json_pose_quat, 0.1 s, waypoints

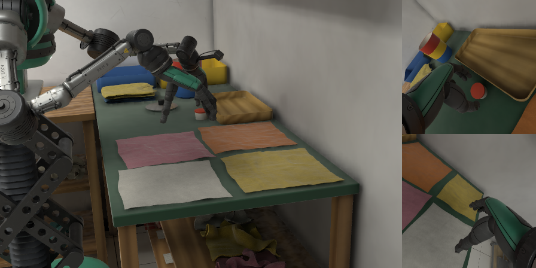R 441 -362 170, 0 0 -100, 100 0 0, 96, tips 15 -12 123, 21 106 124, 4 106 125, -13 107 122, -28 104 102. L 582 164 72, 0 0 -100, -40 -91 0, 63, tips 15 -8 124, 24 -86 125, 6 -86 125, -10 -40 66, -21 -39 60. Base. Camera 227 -1599 533, 19 93 -31, 98 -21 -4
{"right": {"position": [0.441, -0.362, 0.170], "rotation": [0.000, -0.707, -0.707, 0.000], "gripper": 0.096, "thumb": [0.015, -0.012, 0.123], "index": [0.021, 0.106, 0.124], "middle": [0.004, 0.106, 0.125], "ring": [-0.013, 0.107, 0.122], "little": [-0.028, 0.104, 0.102]}, "left": {"position": [0.582, 0.164, 0.072], "rotation": [0.002, 0.978, -0.207, 0.000], "gripper": 0.063, "thumb": [0.015, -0.008, 0.124], "index": [0.024, -0.086, 0.125], "middle": [0.006, -0.086, 0.125], "ring": [-0.010, -0.040, 0.066], "little": [-0.021, -0.039, 0.060]}, "base": [0.000, 0.000, 0.000]}

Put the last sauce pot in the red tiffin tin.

{"right": {"position": [0.441, -0.362, 0.169]}, "left": {"position": [0.584, 0.165, 0.042], "rotation": [0.003, 0.978, -0.207, 0.000], "middle": [0.006, -0.087, 0.125], "ring": [-0.010, -0.041, 0.066]}, "base": [-0.001, 0.000, 0.000]}
